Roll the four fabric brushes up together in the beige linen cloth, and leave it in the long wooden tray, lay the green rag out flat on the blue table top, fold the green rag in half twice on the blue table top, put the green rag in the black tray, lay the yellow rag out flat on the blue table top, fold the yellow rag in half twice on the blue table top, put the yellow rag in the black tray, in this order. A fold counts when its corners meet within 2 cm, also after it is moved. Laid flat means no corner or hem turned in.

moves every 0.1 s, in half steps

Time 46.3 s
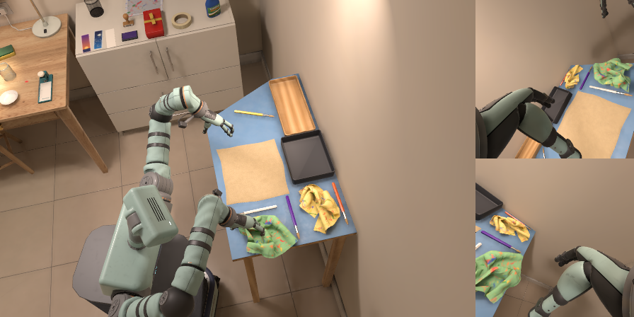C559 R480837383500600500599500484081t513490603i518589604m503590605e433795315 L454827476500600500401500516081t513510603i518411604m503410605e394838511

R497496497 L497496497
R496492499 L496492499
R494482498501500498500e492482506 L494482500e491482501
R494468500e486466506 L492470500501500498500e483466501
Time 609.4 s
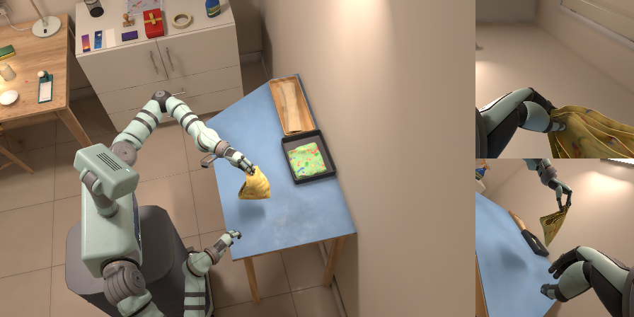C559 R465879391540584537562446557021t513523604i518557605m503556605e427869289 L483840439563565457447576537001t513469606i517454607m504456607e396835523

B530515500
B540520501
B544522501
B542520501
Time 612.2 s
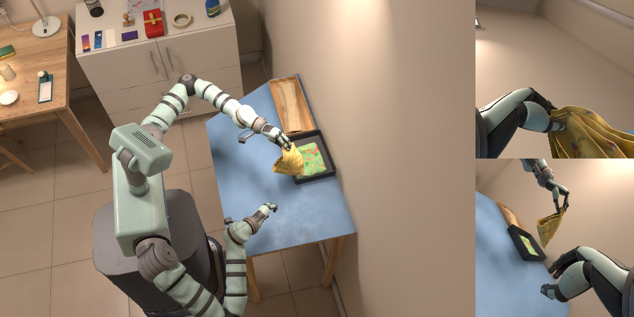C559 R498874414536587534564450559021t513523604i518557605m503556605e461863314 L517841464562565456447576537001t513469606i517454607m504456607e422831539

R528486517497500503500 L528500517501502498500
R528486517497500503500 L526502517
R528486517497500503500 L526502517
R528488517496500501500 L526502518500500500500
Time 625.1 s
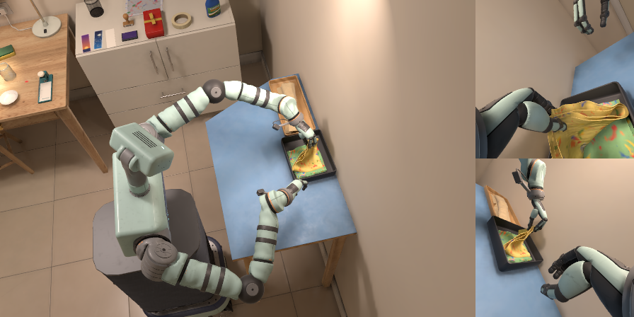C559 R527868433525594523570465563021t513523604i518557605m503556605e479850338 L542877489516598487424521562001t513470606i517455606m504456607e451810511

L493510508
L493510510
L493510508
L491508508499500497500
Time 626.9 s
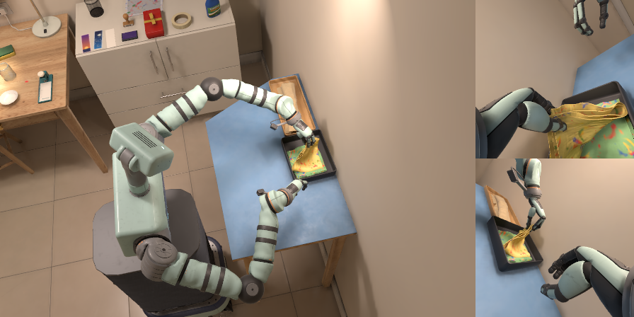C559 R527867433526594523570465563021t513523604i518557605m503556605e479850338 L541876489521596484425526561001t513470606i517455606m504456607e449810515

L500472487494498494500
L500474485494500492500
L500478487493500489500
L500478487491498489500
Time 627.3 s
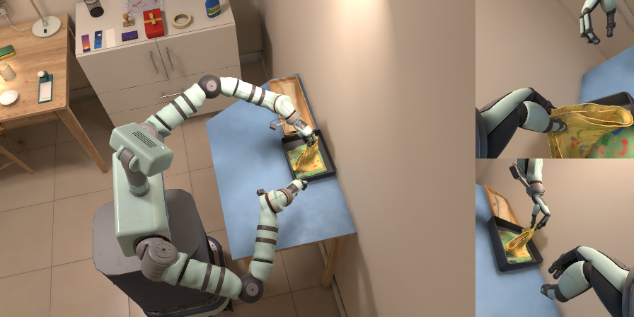C559 R527868433525594523570465563021t513523604i518557605m503556605e479850338 L542871487525595480426532559001t513470606i517455606m504456607e447810517

L500480487489498488500
L499480489490500486500
L499480489490500486500
L499480489490498486500
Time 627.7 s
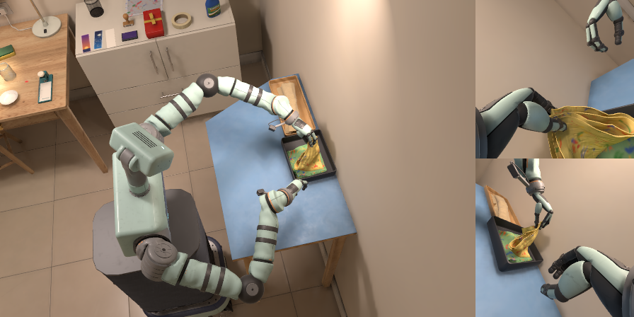C559 R527868433525594523570465563021t513523604i518557605m503556605e479850338 L542868484534590473429543555001t513469606i517455606m504456607e444813521

L499482489490500486500
L499480489490500486500
L499478491490500486500
L498478493490500486500
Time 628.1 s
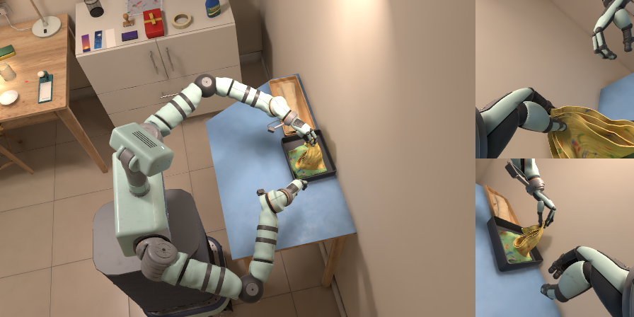C559 R527868433525594523570465563021t513523604i518557605m503556605e479850338 L543863482543584467434555551001t513469606i517455606m504456607e441818525

L498478493490500486500
L498476493489500488500
L499476491491500489500
L500476492491500489500
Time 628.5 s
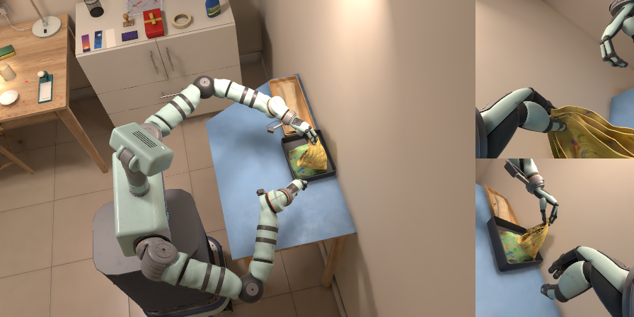C559 R527867433525594523570465563021t513523604i518557605m503556605e479850338 L544858481552576460440565546001t513469606i517455606m504456607e439823528

L502476492493500489500
L504478493494500492500
L504480493495500494500
L504484493497500495500
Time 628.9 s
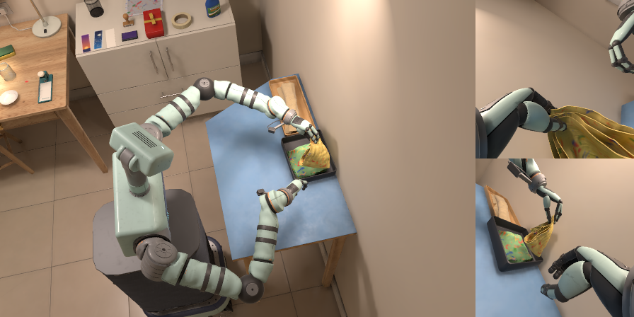C559 R527868433525594523570465563021t513523604i518557605m503556605e479850338 L545854479556570457444571543001t513469606i517454606m504456607e439825528

L502490494
L499494497
hold
hold
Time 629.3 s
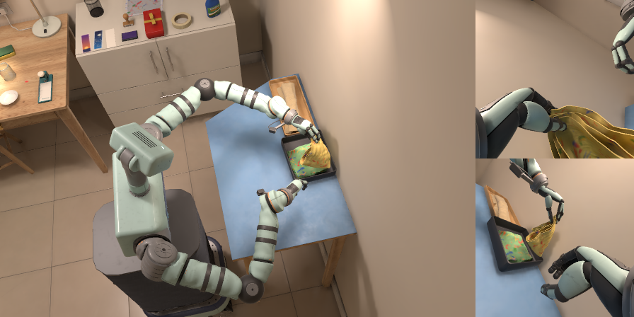C559 R527868433525594523570465563021t513523604i518557605m503556605e479850338 L546853479557570456445572542001t513469606i517454606m504456607e440825527

hold
hold
hold
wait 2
L494502500
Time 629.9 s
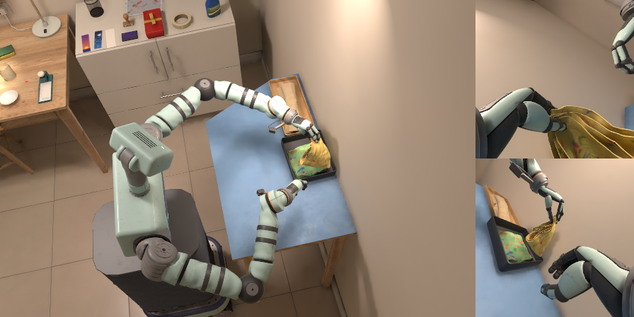C559 R527868433525594523570465563021t513523604i518557605m503556605e479850338 L546853479557570456445572542001t513469606i517454606m504456607e440826527

L493508502
L493512502
L494514500501500503500
L494518500
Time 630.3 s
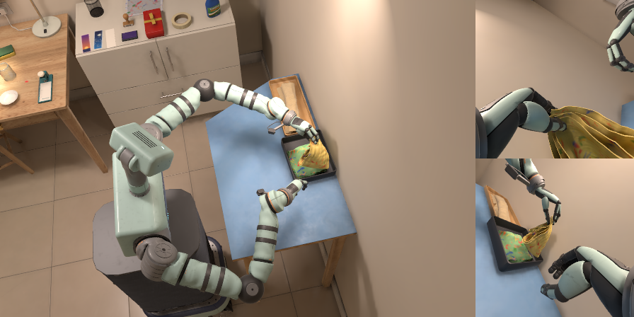C559 R527868433525594523570465563021t513523604i518557605m503556605e479850338 L545856480557570457445572543001t513469606i517454606m504456607e439827528

L496520499503500503500
L499520497505500506500
L501518498506500506500
L501518498508500509500
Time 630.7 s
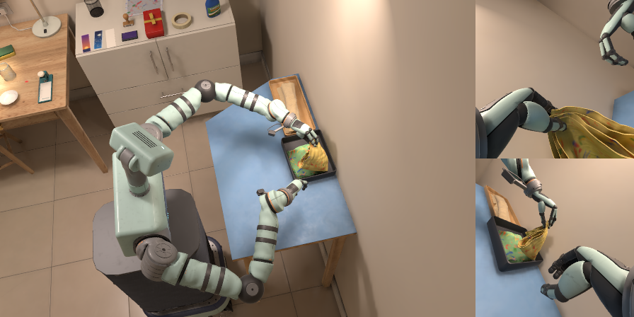C559 R527868433526594523570465563021t513523604i518557605m503556605e479850338 L545862480554574459442568545001t513469606i517454606m504456607e440828527

L501514496507500511500
L501512498509500511500
L501512498511500512500
L501510498510500514500
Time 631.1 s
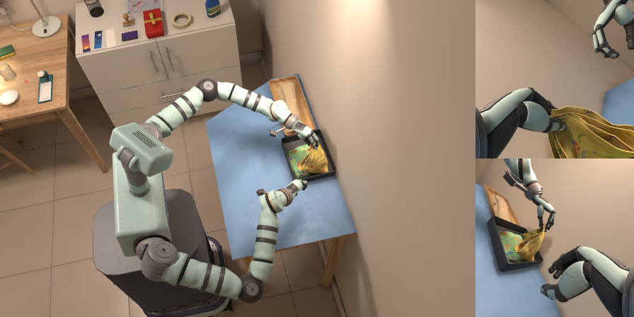C559 R527867433526594523570465563021t513523604i518557605m503556605e479850338 L545866480547580464436559549001t513469606i517454606m504456607e443823524

L502510501510500514500
L502510501510500514500
L502510501510500514500
L501512503510500514500
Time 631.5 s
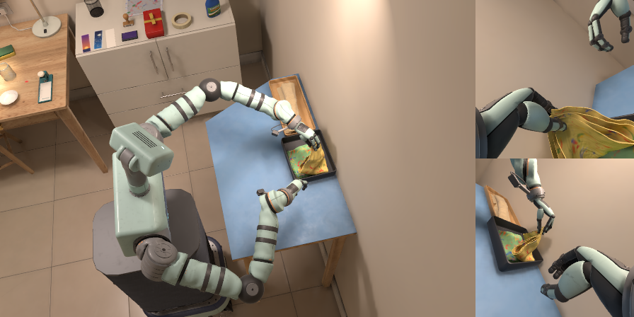C559 R527868433526594523570465563021t513523604i518557605m503556605e479850338 L546869481538588470431548553001t513469606i517455606m504456607e447817519

L501510504511500512500
L501508504511500512500
L499508504509500511500
L499506504508498509500
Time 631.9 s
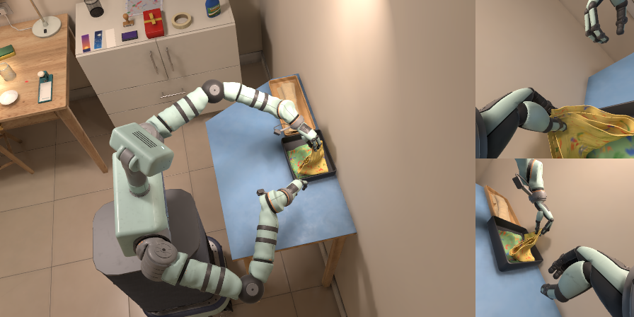C559 R527868433526594523570465563021t513523604i518557605m503556605e479850338 L546872482530592476427539556001t513469606i517455606m504456607e450814514

L497504501
L497500501503500503500
hold
hold
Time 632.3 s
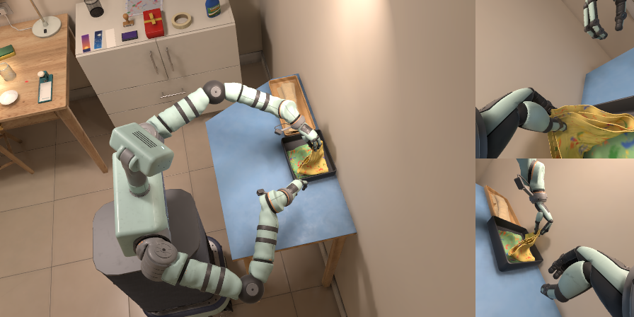C559 R527867433526594523570465563021t513523604i518557605m503556605e479850338 L546874483527594479425534557001t513469606i517455606m504456607e451813512

hold
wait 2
L496502501
L495506503502500501500
L496508507503500503500
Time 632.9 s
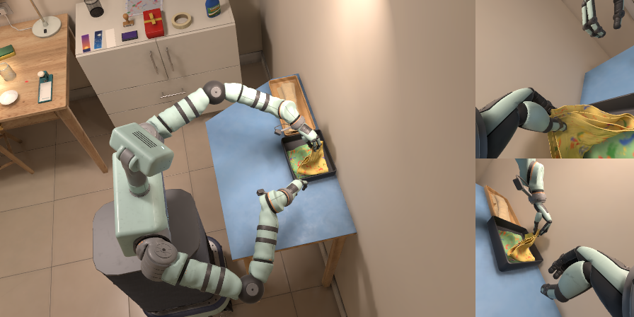C559 R527868433525594523570465563021t513523604i518557605m503556605e479850338 L546875483527594480425534557001t513469606i517455606m504456607e451813513

L495510509503500505500
L495512509503500505500
L495514509503500503500
L493514510503500503500
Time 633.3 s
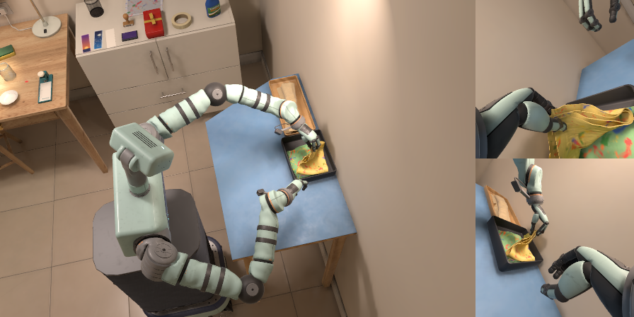C559 R527868433525594523570465563021t513523604i518557605m503556605e479850338 L546878485523595481424530558001t513469606i517455606m504456607e452815512

L491512510
L489512509502500501500
L489512509502500501500
L487510508
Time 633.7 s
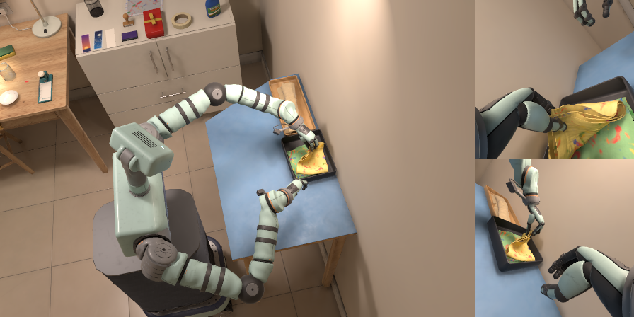C559 R527867433525594523570465563021t513523604i518557605m503556605e479850338 L544882488522596483424528559001t513469606i517455606m504456607e451816513

L485510508
L485508508
L487506507499500497500
L488504505
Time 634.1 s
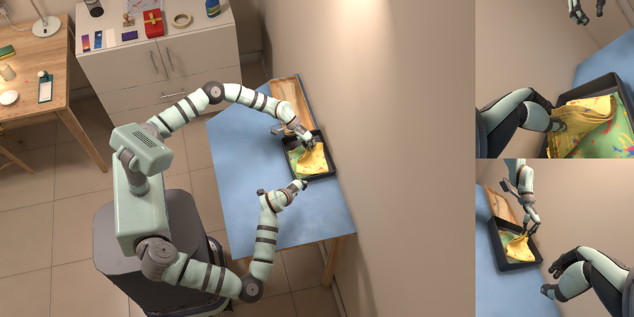C559 R527867433525594523570465563021t513523604i518557605m503556605e479850338 L542884490523596483424529559001t513469606i517455606m504456607e449817516

L489502503
hold
L496498499
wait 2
L498496499
hold
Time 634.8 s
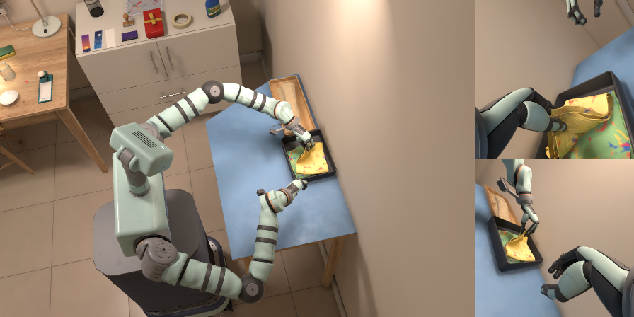C559 R527868433525594523570465563021t513523604i518557605m503556605e479850338 L541885490523596482424529558001t513469606i517455606m504456607e449818517

hold
L494498500499500497500
L491500503
L488502505497500497500
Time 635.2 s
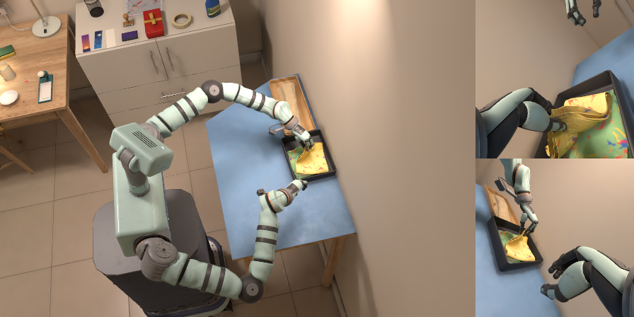C559 R527868433525594523570465563021t513523604i518557605m503556605e479850338 L540886491524595482425530558001t513469606i517455606m504456607e448818518

L486502504495500494500
L483504507495500494500
L481504507495500494500
L483504507494500494500
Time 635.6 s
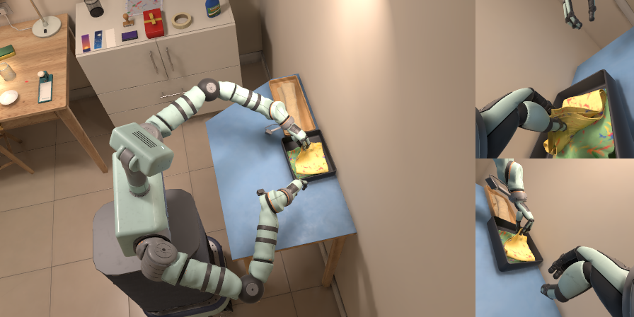C559 R527867433525594523570465563021t513523604i518557605m503556605e479850338 L537887493529593478426536557001t513469606i517455606m504456607e444821523

L484504505494500494500
L484502505494500492500
L484502505494500492500
L482504505494500492500
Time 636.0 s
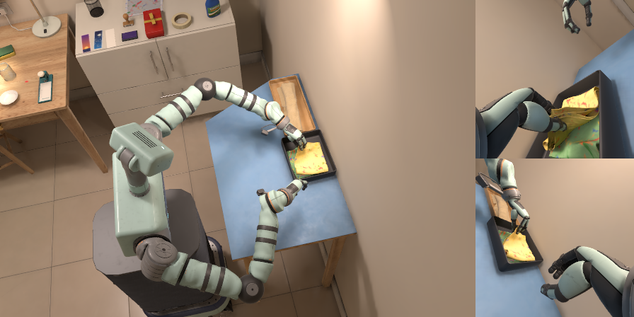C559 R527868433525594523570465563021t513523604i518557605m503556605e479850338 L534888494533591474428542555001t513469606i517455606m504456607e439825528

L482504505494500492500
L484504503494500494500
L486502504495500494500
L487502502495500494500
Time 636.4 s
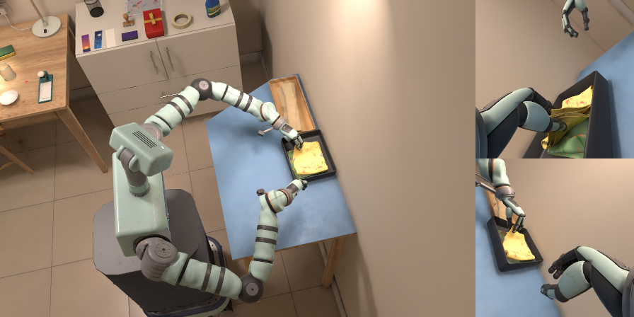C559 R527867433525594523570465563021t513523604i518557605m503556605e479850338 L531890495538588470430548553001t513469606i517455606m504456607e435829531

L489500501497500495500
hold
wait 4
Lt501485495i500508497m500506496
Lt501495498i500500499m499498498
